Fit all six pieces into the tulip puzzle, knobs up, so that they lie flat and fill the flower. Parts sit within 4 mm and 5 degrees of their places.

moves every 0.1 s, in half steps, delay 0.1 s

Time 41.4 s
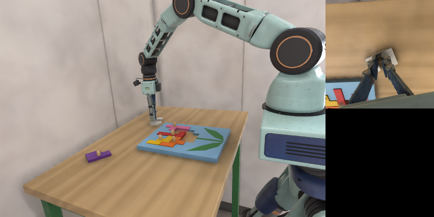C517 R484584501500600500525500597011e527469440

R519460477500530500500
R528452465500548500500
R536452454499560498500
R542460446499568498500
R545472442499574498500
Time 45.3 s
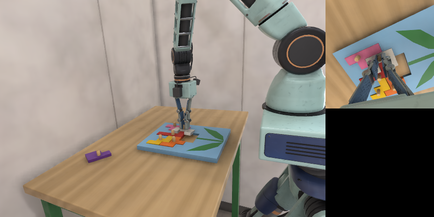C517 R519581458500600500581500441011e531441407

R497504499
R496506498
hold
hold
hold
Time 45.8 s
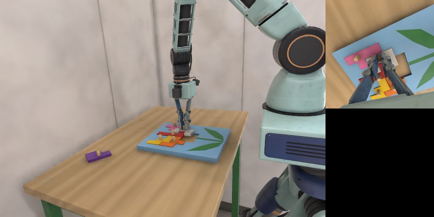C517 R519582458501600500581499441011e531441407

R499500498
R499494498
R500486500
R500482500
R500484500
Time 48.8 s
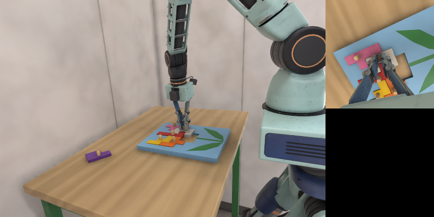C517 R518582457507599510581500442011e526442400

hold
R500502500500500500514
R500502500500500500510
hold
hold
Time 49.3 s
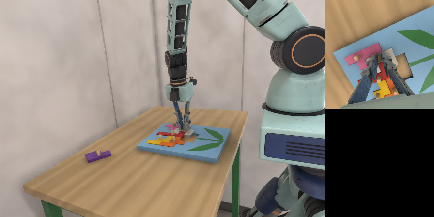C517 R518582457507599510581500442021e526442400

hold
hold
R500496500
R500486500
R497472499
R491464496500498500510
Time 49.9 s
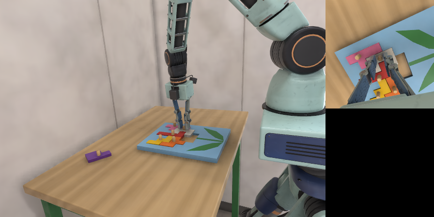C517 R518580457507599510581500442022e527442399

R472462488500490500500
R453466479498482501500
R429476469497476502500
R416488463497472502500
R410496460496468500500
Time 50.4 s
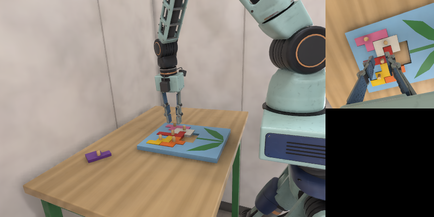C517 R506571452504599509589500454032e530438392

R403500456496466500500
R402500457497466502500
R402500455497466502500
R406500457495468503500
R406502457495468503500
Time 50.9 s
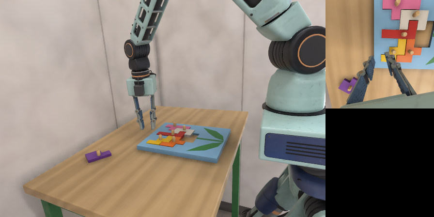C517 R479571440502600507599499485032e524443388

R404502458494466501500
R403500456496466500500e465536492
R404502458497468502500e464540493
R406506457497468502500
R414516462496470500500
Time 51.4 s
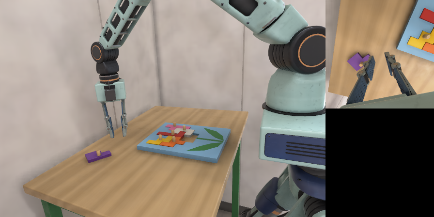C517 R453571429501600503599499516032e515452386

R424524465496472500500
R447524475497480502500
R466516485498488504500
R484508493
hold
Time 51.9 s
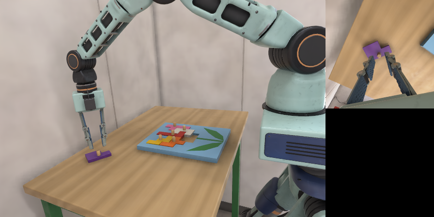C517 R438576422501600500594499535032e507464388

R500502500500500500500
hold
hold
R500506500
R500514500
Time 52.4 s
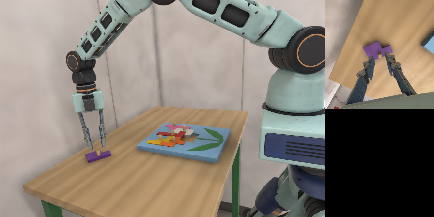C517 R437577422500600500594499535032e506465388

R501524502
R501528502
R500526500
R499520498500500500475
R500512500
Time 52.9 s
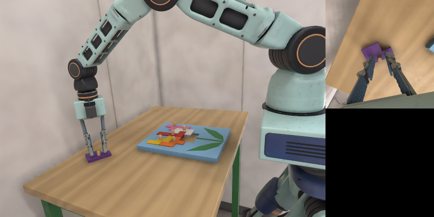C517 R438583422501600500594499535031e505468389

R500506500
R500504500
hold
hold
R500494500
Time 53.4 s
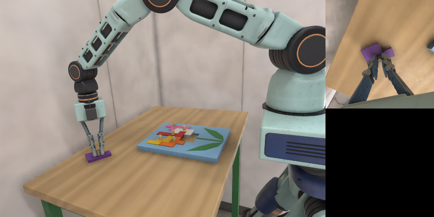C517 R437584422501600500594499535011e504469389

R504486500
R521470504500496500500
R537458509500492500500
R558452513500488500500
R576454516500486500500
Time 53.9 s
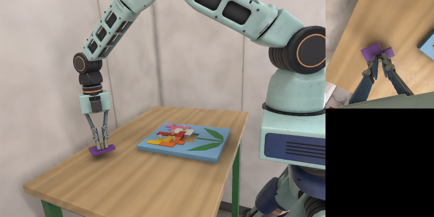C517 R443577423500600500592500539011e508462389

R589462518499484498500
R597470520501482497500
R597484520501480497500
R599492519501480497500
R597498520499482498500
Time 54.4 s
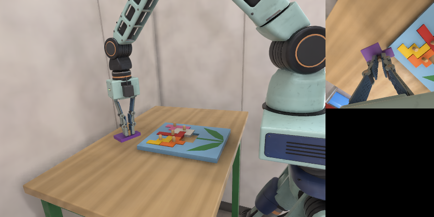C517 R469569428499600500584500554011e523444391

R594500520499482498500
R597500520501482497500
R597500520501482497500
R600500521499482498500
R597498520499482498500
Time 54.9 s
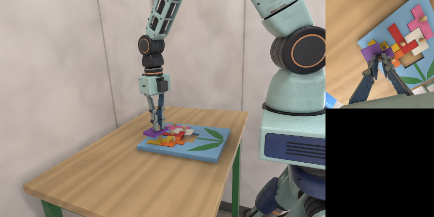C517 R496569433500600500573500568011e538433396

R594500520501482497500
R592502519501482497500
R582510518499484498500
R568518514499488498500
R544528509502492499500
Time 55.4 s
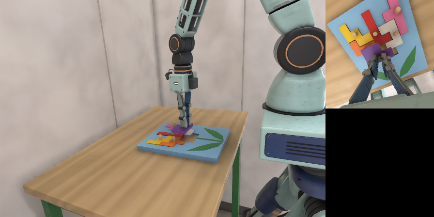C517 R520571438500600499561501579011e550428401

R524532505502496499500e482512513
R508526502e478512510
R500518500
R500510500
hold
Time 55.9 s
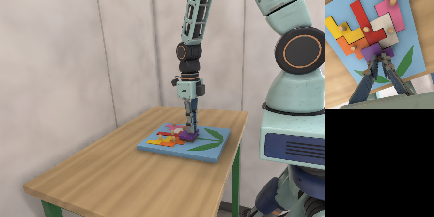C517 R525578439501600500559500581011e548430405

hold
hold
R500502500
R500506500
R500508500
R498510501
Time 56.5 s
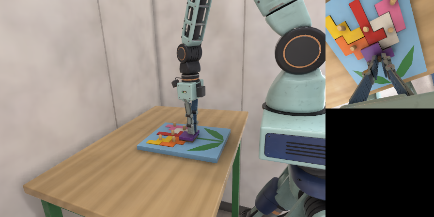C517 R525578439500600500559500581011e547430405

R500510500
R500510500
R502508499
R500506500
R500506500
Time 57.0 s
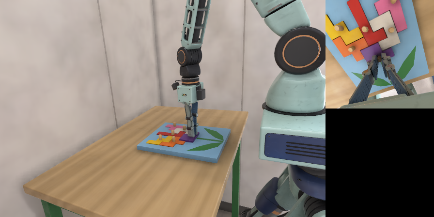C517 R525581439500600500559500581011e545432407

R500506500
R500504500
hold
hold
R500502500500498500514
R500502500500498500510
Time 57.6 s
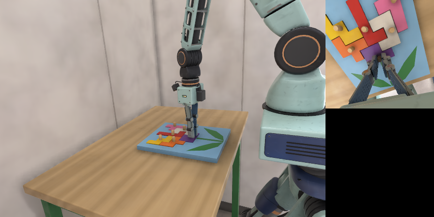C517 R525582439500600500559500581011e544432408

R500500500500500500500
hold
R500496500
R500488500
R500474500
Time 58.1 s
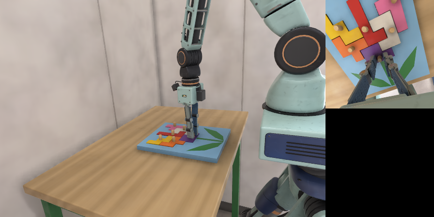C517 R525581439500600500559500581021e545432408

R500458500
R495444503500500500540
R484430509500500500540
R474422515500500500540
R466422522499500498540
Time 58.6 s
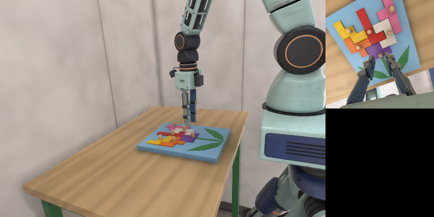C517 R523569440500600500559500581030e553426400

R461428525499500498540
R460444523499500498540
R465458520500500500540
R476474514500500500540
R486488508500500500538
